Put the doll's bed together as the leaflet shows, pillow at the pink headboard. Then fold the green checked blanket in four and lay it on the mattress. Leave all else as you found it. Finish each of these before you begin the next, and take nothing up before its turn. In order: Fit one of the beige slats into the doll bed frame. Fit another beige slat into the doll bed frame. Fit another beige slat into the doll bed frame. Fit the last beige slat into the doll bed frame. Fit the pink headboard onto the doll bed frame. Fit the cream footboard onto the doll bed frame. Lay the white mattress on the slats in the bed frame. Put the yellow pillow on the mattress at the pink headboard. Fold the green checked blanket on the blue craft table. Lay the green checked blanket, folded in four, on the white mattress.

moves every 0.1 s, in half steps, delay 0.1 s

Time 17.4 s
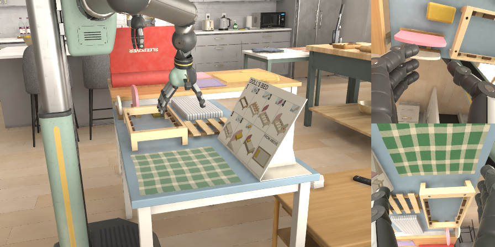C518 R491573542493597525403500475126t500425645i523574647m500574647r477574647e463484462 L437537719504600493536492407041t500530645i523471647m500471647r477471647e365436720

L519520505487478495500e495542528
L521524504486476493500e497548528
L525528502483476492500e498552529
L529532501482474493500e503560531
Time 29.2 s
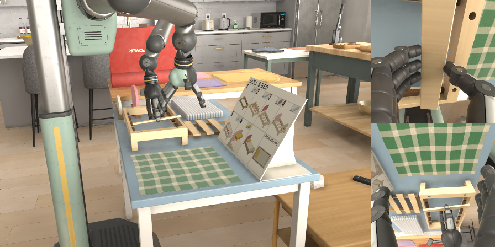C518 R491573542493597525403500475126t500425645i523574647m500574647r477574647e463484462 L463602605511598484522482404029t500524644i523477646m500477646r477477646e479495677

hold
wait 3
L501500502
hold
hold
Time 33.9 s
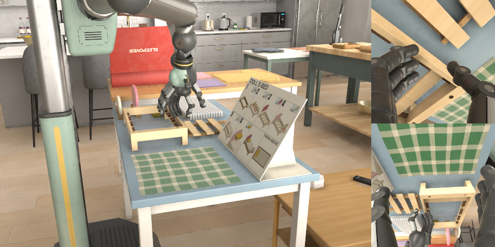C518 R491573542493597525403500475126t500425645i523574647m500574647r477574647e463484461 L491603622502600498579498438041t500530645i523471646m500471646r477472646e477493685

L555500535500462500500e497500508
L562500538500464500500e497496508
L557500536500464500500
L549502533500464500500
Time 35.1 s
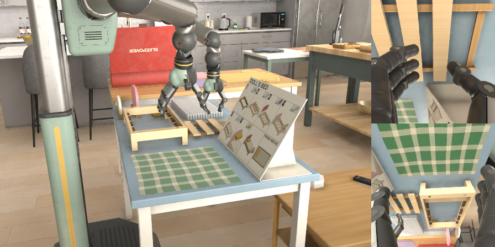C518 R491573542493597525403500475126t500425645i523574647m500574647r477574647e463484461 L527604643500600500599500516041t500530645i523471646m500471646r477472646e477497685

L511500510502490499500
hold
L498498501
hold
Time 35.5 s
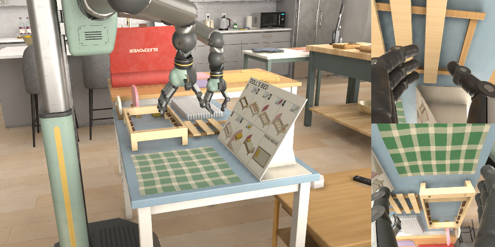C518 R491573542493597525403500475126t500425645i523574647m500574647r477574647e463484461 L530605644500600500597500523041t500530645i523471646m500471646r477472646e477498683

L498502501
L498522501
L498542501
L498550501
L498548501
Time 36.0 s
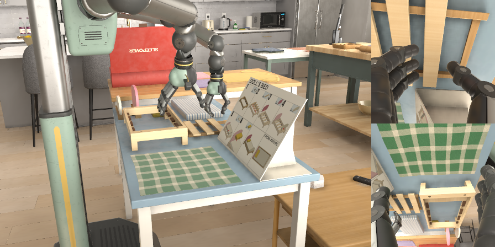C518 R491573542493597525403500475126t500425645i523574647m500574647r477574647e463484461 L530609644500600500597500523041t500530645i523471646m500471646r477472646e477501682

L497540503
L496534502
L497530499
L498526501
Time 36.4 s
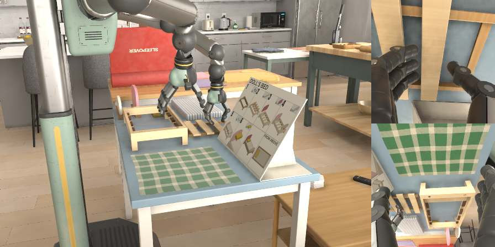C518 R491573542493597525403500475126t500425645i523574647m500574647r477574647e463484461 L530619644500600500597500523041t500530645i523471646m500471646r477472646e477507678

L497514503
L496504502
hold
hold
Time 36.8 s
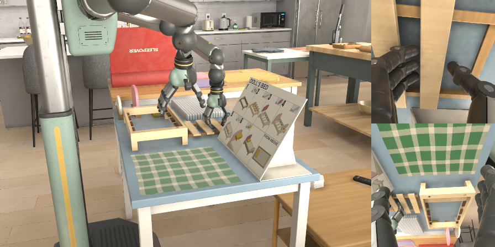C518 R491573542493597525403500475126t500425645i523574647m500574647r477574647e463484461 L530623644500600500597500523041t500530645i523471646m500471646r477472646e477510676

Lt500498500i500501500m500501500r500501500
Lt500495500i500504500m500504500r500504500
Lt500495500
Lt500495500i500504500m500504500r500504500
Lt500496500i500504500m500504500r500504500
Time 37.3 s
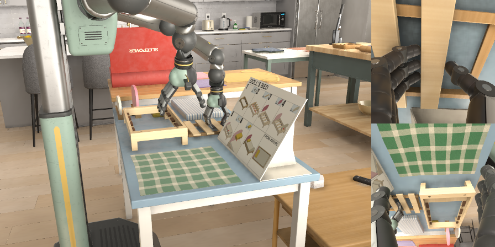C518 R491573542493597525403500475126t500425645i523574647m500574647r477574647e463484461 L530623644500600500597500523033t500526645i523475646m500475646r477475646e477510676

Lt500500499i500504500m500504500r500499500
Lt500494499i500502500m500502500r500502500
Lt500483494i500506498m500506498r500507498
Lt500474489i500511496m500511496r500513496
Lt500473489i500513496m500513496r500514496
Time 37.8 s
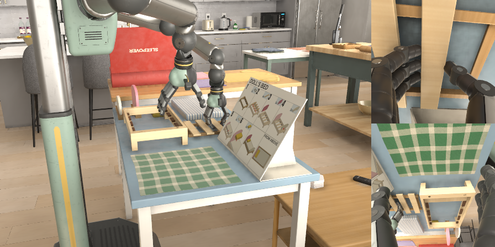C518 R491573542493597525403500475126t500425645i523574647m500574647r477574647e463484461 L530623644500600500597500523030t500523644i523476646m500476646r477476646e477510676

Li500514496m500514496
Lt500475490r500515496
L496494502500502500500t500476490
L494474501
L488452498499506498500
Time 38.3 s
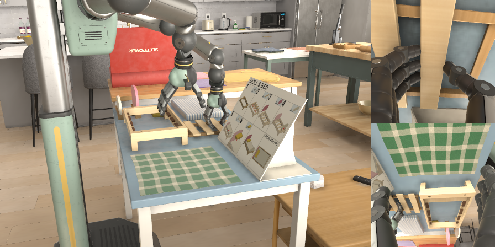C518 R491573542493597525403500475126t500425645i523574647m500574647r477574647e463484461 L530622644500600500598500522029t500523644i523476646m500476646r477476646e477509676

L470442491499518498500
L452442486501528497500e500452539
L441444484503534497500
L436446482503536497500
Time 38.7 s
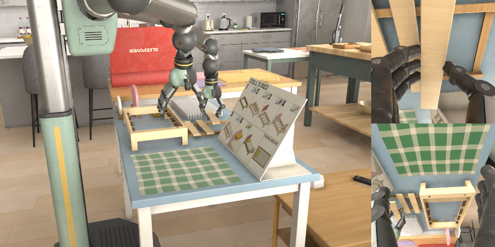C518 R491573542493597525403500475126t500425645i523574647m500574647r477574647e463484461 L523610642502600501600498507029t500523644i523476646m500476646r477476646e476501685

L438458483501536497500
L441472484498536496500
L442482486498536496500t500477491r500514496
L442488488498536496500
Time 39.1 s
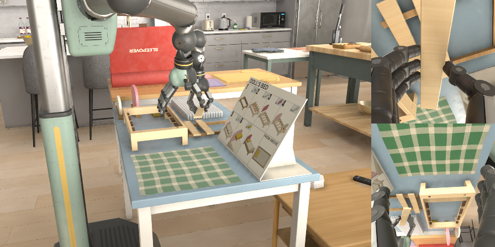C518 R491573542493597525403500475126t500425645i523574647m500574647r477574647e463485461 L508602638506600500597494476029t500523644i523476646m500476646r477476646e473492694

L441494489498536496500
L440496487498536496500
L440496487498536496500
L438496488498538496500
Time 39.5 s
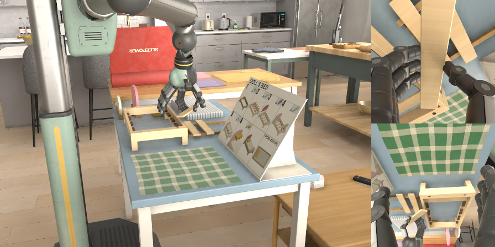C518 R491573542493597525403500475126t500425645i523574647m500574647r477574647e463485461 L495601635509600497586491450029t500523644i523476646m500476646r477476646e471491698

L438496488498538496500e495490513
L441498489498536496500
L441498489498536496500
L440496487497536497500
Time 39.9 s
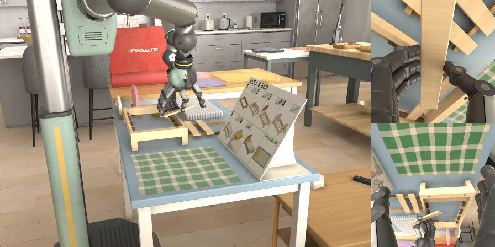C518 R491573542493597525403500475126t500425645i523574647m500574647r477574647e463485461 L482600632510599493568488428029t500523644i523476646m500476646r477476646e470490701

L439496490498536496500
L439498490498536494500
L440498487498536494500
L440496487498536496500
